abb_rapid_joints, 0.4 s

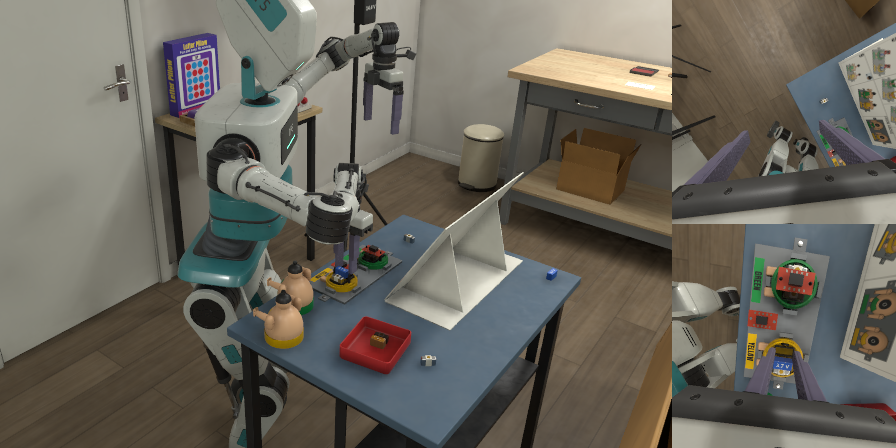R joints 86 36 -98 129 81 -84 33, 315 -108 57, 1 0 -100, 87 -49 0, 33. L joints 123 62 -88 112 -63 112 -85, 360 289 317, 0 0 -100, 64 -77 0, 128. Torso joints 364. Base. Camera 485 -1594 979, -12 87 -47, 99 14 2
T_ROB_R: MoveAbsJ [86.4,36.1,-97.6,128.9,81.3,-84.0,33.0], vmax, fine, tool0;
T_ROB_R: g_MoveTo 32.7;
T_ROB_L: MoveAbsJ [122.5,62.0,-88.4,111.7,-63.2,111.6,-84.9], vmax, fine, tool0;
T_ROB_L: g_MoveTo 128.0;
Set_torso [363.6];
Set_base [0.0,0.0,0.0];

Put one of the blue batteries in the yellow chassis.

T_ROB_R: MoveAbsJ [85.1,36.2,-98.7,128.5,79.3,-83.3,32.9], vmax, fine, tool0;
T_ROB_R: g_MoveTo 24.0;
